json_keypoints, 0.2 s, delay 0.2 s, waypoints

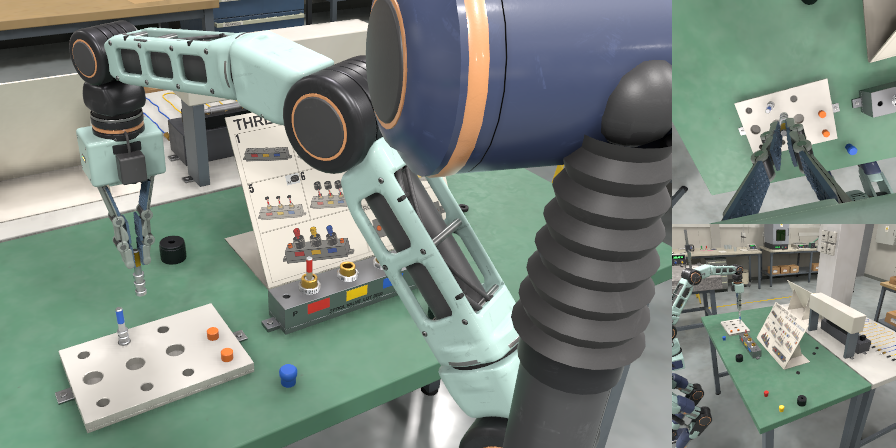R 567 222 177, 1 1 -100, -1 -100 -1, 9. Base. Camera -265 410 695, 73 -46 -50, -52 -85 2
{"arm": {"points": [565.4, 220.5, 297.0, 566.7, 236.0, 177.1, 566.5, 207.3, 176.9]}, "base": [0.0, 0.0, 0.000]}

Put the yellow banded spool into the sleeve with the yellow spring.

{"arm": {"points": [553.8, 123.3, 307.0, 554.2, 134.0, 187.1, 554.1, 114.0, 186.9]}, "base": [0.1, -0.1, 0.000]}
